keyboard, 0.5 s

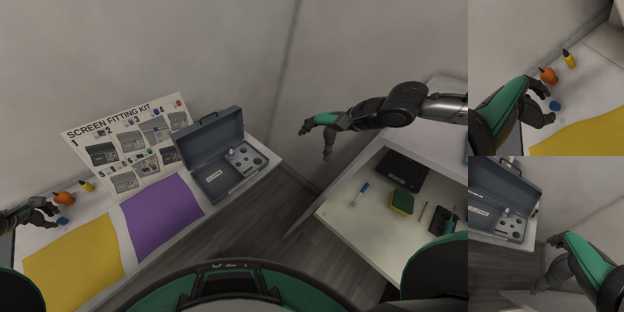R 250 350 342, 0 100 0, -35 0 94, 96, tips 15 -12 123, 21 106 124, 4 106 125, -13 107 122, -28 104 102. L -628 556 181, 1 100 0, 64 0 -77, 37, tips 15 -21 124, 23 -72 126, 6 -73 125, -10 -40 66, -21 -39 60. Base. Camera 603, 0 77 64, 100 0 0

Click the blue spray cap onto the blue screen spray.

L> d1 f15 w1
